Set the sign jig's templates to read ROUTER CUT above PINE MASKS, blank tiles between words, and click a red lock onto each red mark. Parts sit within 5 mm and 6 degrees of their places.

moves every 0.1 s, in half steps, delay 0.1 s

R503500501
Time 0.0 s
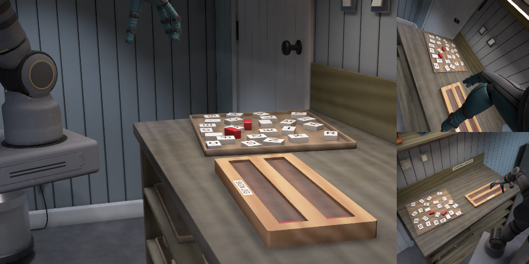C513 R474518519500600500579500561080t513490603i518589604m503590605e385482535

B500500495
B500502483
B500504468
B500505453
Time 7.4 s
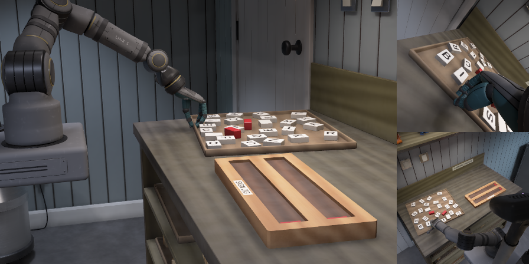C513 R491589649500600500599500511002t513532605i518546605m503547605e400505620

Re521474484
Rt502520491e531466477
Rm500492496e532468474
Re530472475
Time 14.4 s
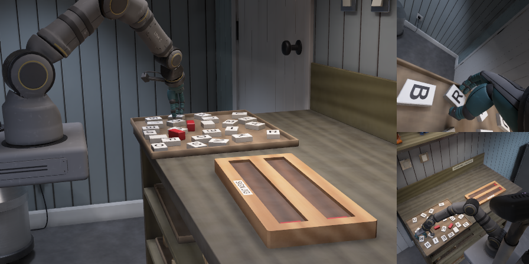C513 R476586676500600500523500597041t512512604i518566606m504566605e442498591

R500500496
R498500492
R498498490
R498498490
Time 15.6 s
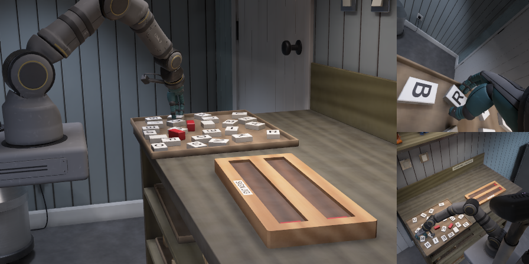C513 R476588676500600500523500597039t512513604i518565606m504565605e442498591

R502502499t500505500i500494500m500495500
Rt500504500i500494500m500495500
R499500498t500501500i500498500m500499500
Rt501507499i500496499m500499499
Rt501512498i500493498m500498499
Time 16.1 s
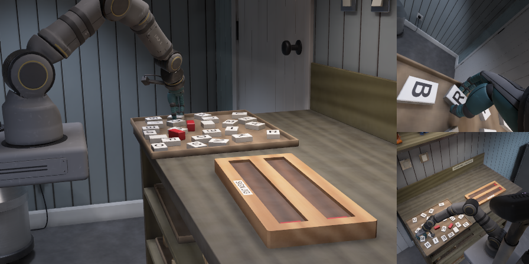C513 R476588676500600500523500597031t512516605i518560606m504560605e442499592

R501498497t501515497i500491498m500496499
R500488500m500496499
R500476500t501515497i499490498m500494499
R499460498501502502500
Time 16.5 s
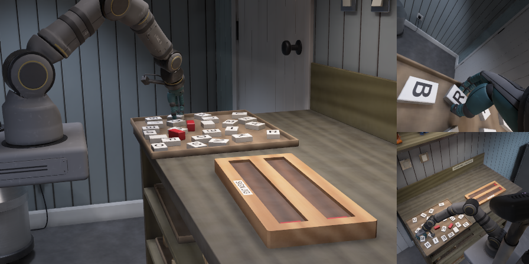C513 R476587676500600500523500597029t512518605i518559606m504560605e442498591

R503450492501504502500
R511448475500514500500
R521452455500526500500
R533464423500544500500
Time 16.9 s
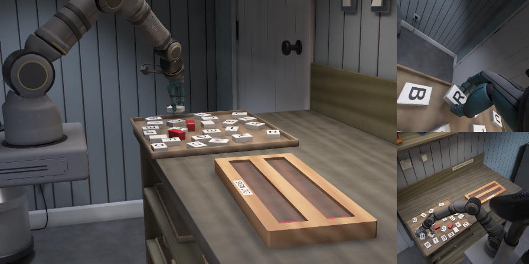C513 R478579673500600500530500595029t512518605i517559606m504560606e438492588

R546476398500558500500
R555488376500570500500
R558494368500574500500
R561496364500578500500
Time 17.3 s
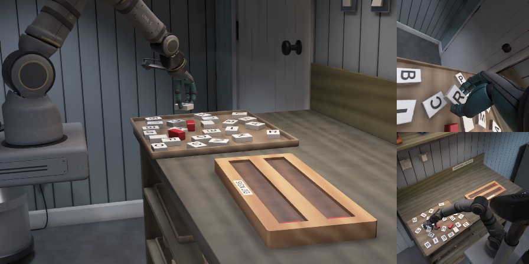C513 R486576653500600500564500577029t512518605i517559606m504560606e428484584

R561498364500578500500
R560498362499578498500
R560498362497578499500
R563498363497578499500
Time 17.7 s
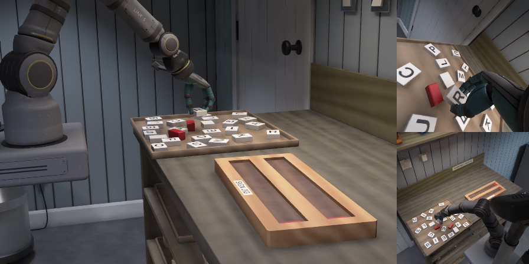C513 R497576629500600501592500539029t512518605i517559606m504560606e419481586

R563498363497580499500
R563498363497580499500
R560498362497578499500
R563498363497578499500
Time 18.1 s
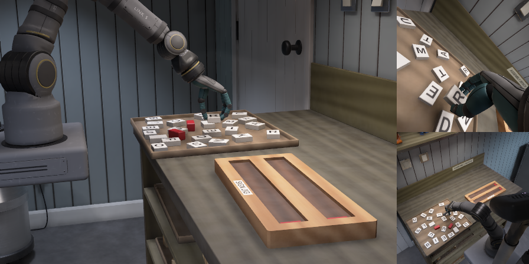C513 R507576605499600501600501492029t512518605i517559606m504560606e418483593

R563498363497578499500
R563500363497578499500
R560500362499578498500
R560500362499578498500
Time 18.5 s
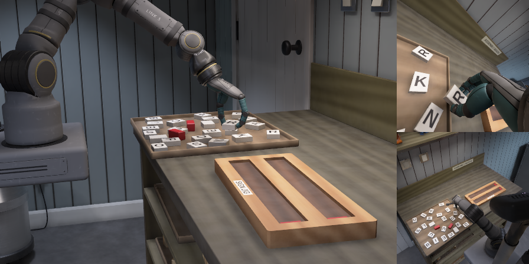C513 R518575581500600500585500447029t512518605i517559606m504560606e426490598

R559502365500578500500
R559506365498578501500
R560512367498576501500
R556514373497572499500
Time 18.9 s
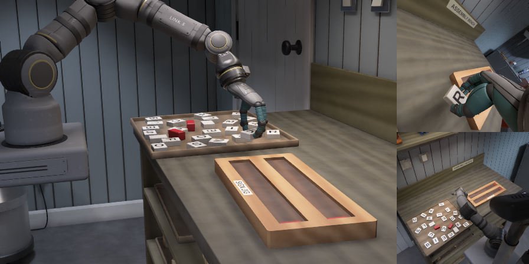C513 R529576557499600500550500414029t512518605i517559606m504560606e442503598

R550516387499564498500
R534514416499548498500
R523512445500530500500
R512506473500514500500
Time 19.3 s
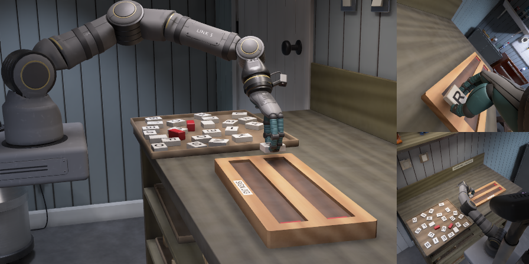C513 R536579541500600500520500402029t512518605i517559606m504560606e454515589

hold
hold
R500498500499500498500
hold
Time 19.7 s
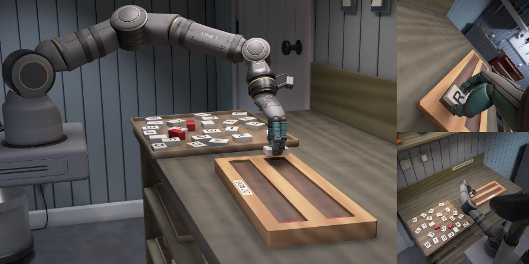C513 R536579539500600500518500402029t512518605i517559606m504560606e455516587

hold
R500508500
R500514500
R500518500
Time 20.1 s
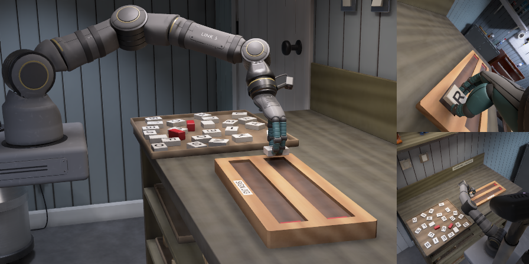C513 R536580539500600500518500402029t512518605i517559606m504560606e455516588

R500516500500502500500
R500512500
R500510500t501511498i500493499m500496499
Rt500504500i500498500m500499500
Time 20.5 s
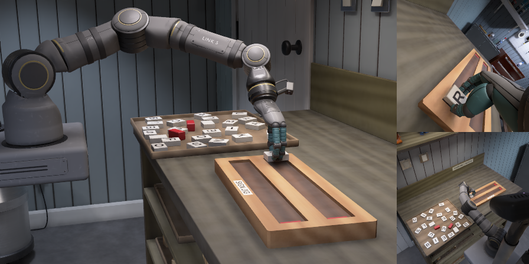C513 R536583540500600500517499401029t512518605i517559606m504560606e456518588

R500504500t500499500i500501500m500501500
Rt500499500i500501500m500501500
Rt500498500i500502500m500502500
Rt500498500i500502500m500502500
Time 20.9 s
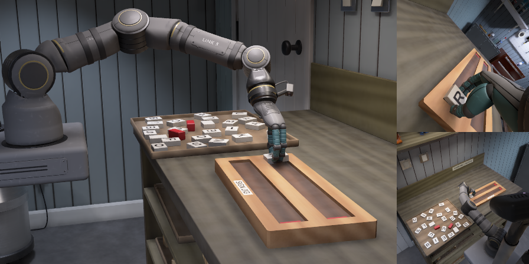C513 R536584540500600500517500401033t512515605i517561606m503561606e456518588

Rt500495500i500506500m500505500
Rt501497499i500504499m500504499
Rt501499499
Rt501501500
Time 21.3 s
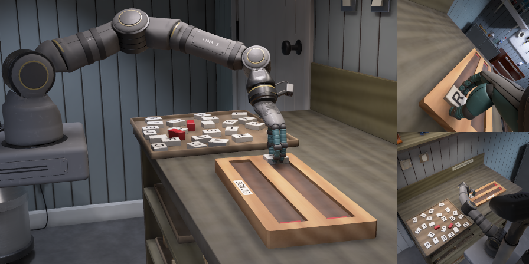C513 R536584540500600500517499401040t513513604i517565605m503566605e456518588

R500496500
R500490500
R499480503
R494472507
R479468525501498502500
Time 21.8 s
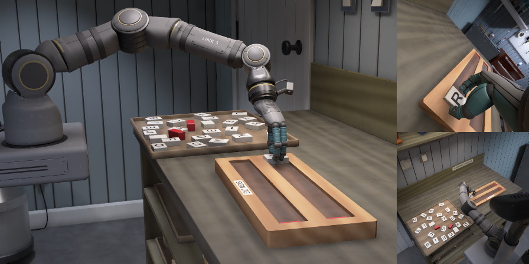C513 R536582540500600500517499401040t513513605i517566605m503566605e455517588

R459468550
R434474576500496500500t500494500i500506500m500505500
R413482597500496500500t500492500i500507500m500507500
R396488605500496500500e399448582
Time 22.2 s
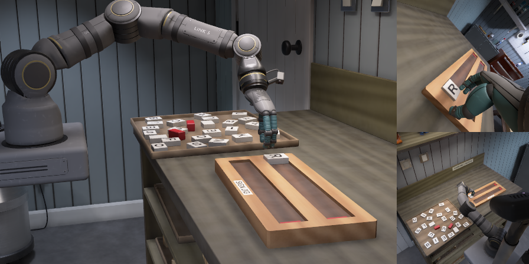C513 R528576550500600500519500402045t513511605i518569605m503568605e445508598

R385496605501496502500
R378500598501496502500
R370502590501496502500
R365506579501496502500
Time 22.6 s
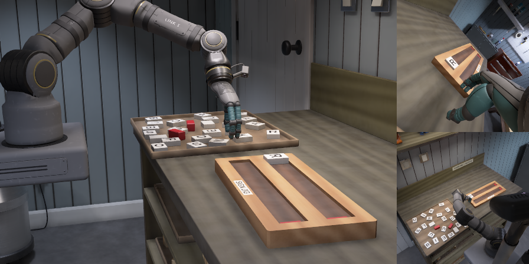C513 R508576568501600500521500402054t513506605i518572605m503573605e425499609

R359512571499496503500
R360520560499496503500
R367524550
R390524537500496500500
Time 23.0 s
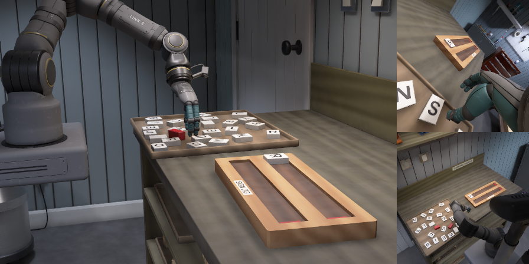C513 R484578581500600500524500403054t513506605i518572605m503573605e403494612

R421518525
R454512515
hold
hold
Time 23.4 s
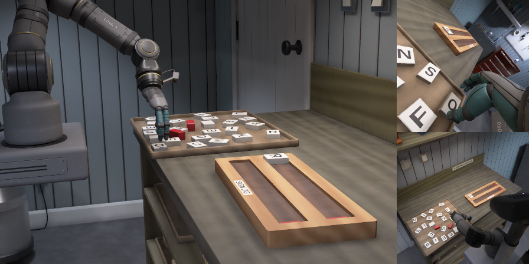C513 R470581585501600500526500403054t513506605i518572605m503573605e393493611

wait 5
R502500499
hold
hold
R501512497
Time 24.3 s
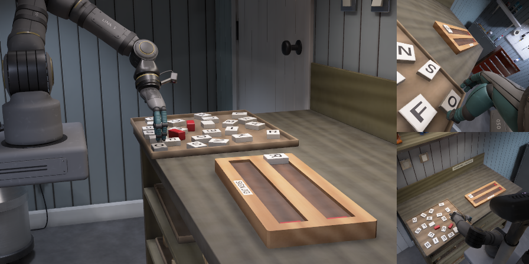C513 R470581585501600500526500403054t513506605i518572605m503573605e394493611

R501524497
R501532497
R501532497
R501524497
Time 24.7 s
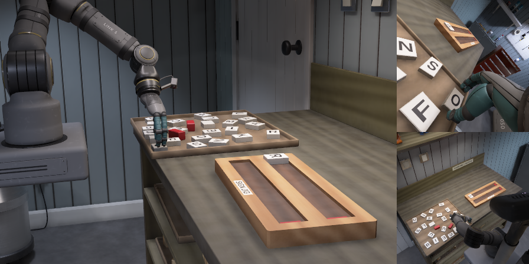C513 R470586585501600500526500403054t513506605i518572605m503573605e395495613

R502516499t500502500i500496500m500497500
R502510499t500504500i500494500m500495500
Rt500505500m500495500
Ri500495500m500495500
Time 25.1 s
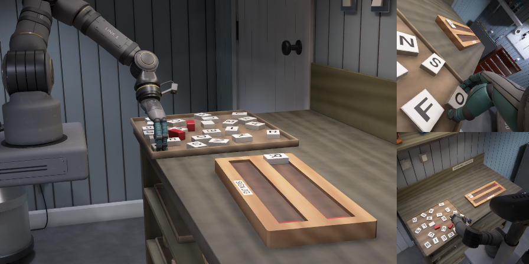C513 R470589585500600500526500403047t513509605i517568605m503569605e397496614

Rt500504500i500495500m500495500
Rt500499500i500501500m500495500
Rt500502500i500499500m500500499
Rt500509499i500496499m500500499
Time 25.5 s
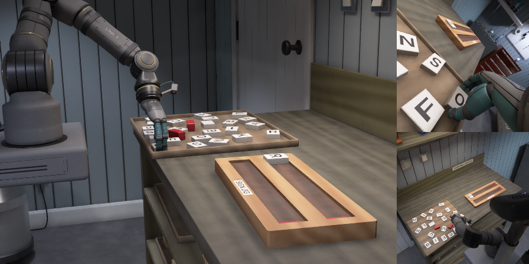C513 R470589585501600500526500403045t513508605i518566605m503566605e397496614

R502498499t501515498i500492499m500498499
R502490499i500492499m500496500
R502478499t501514498i500490499m500494499
R504462498501498502500
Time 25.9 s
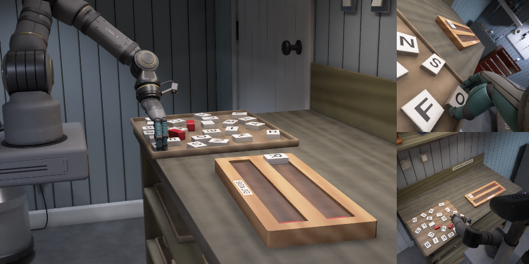C513 R470587585501600500526500403042t513511604i518566605m503566605e396495613

R510452498501496502500m500494499
R531450497500488500500
R562454496500476500500
R604464492500458500500
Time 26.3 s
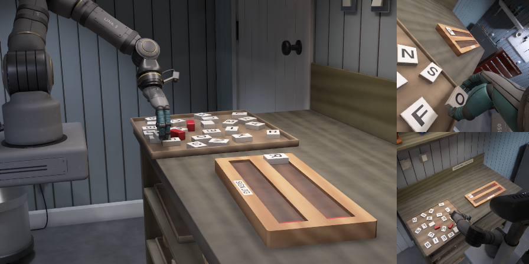C513 R475579585500600500532500405042t513511604i518565605m503566605e396492610

R638476485500444500500
R658488474500432500500
R663496463499426498500
R655500444501424497500
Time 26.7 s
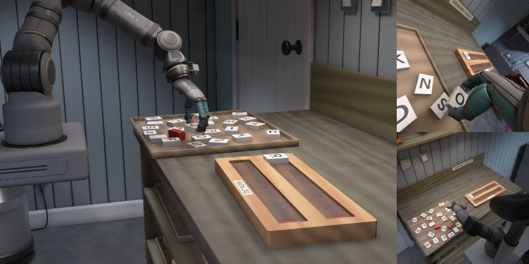C513 R500576582499600500565501424042t513511604i518565605m503566605e413490605

R641500429502424499500
R620500412502428499500
R601498403501432497500e586486366
R583500394503436497500e569494358
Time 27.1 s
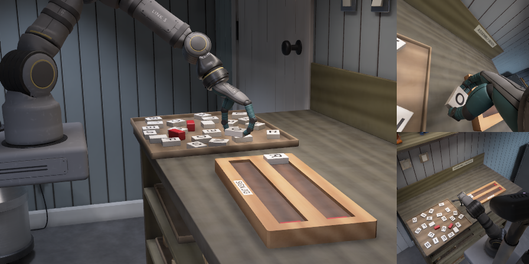C513 R522576568498600499591502459042t513511604i518565605m503566605e432487586

R569502387503440497500e557504351
R560506380501442497500e549518348
R553510375501442497500e540534343
R547512371503442497500e534550348
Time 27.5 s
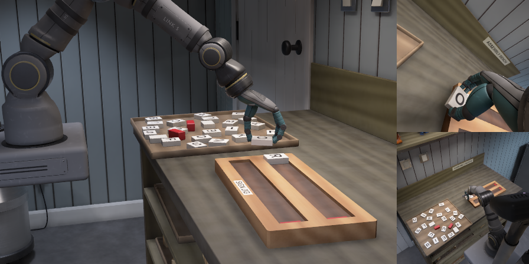C513 R533578548498600499600502494042t513511604i518565605m503566605e442490561

R535510389503454497500e523552377
R523508421503468497500e515544416
R512506459503482497500e509526456
Re504512480
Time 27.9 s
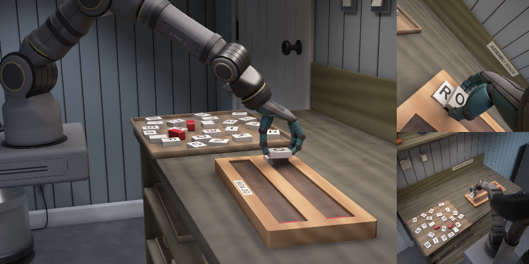C513 R538579532500600500599500516042t513511604i518565605m503566605e445498544

hold
hold
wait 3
R499500503
hold
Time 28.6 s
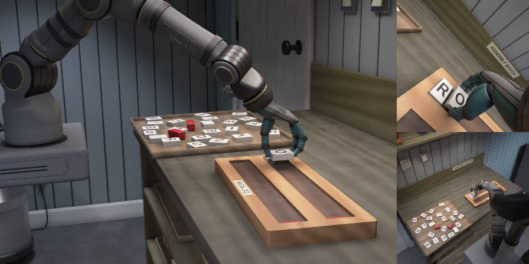C513 R538580531500600500598499517042t513511604i518565605m503566605e445498544

hold
hold
hold
R500506500
R501512502500502500500
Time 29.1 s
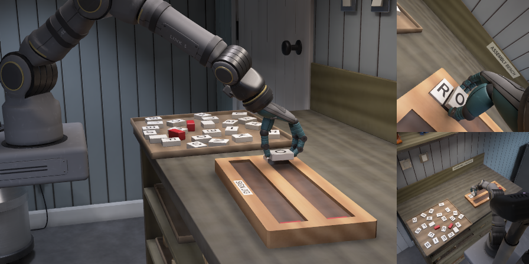C513 R538580532501600500598499517042t513511604i518565605m503566605e445498544

R501516502
R502514504
R501510502
R501508502t500511499i499493499m500496499
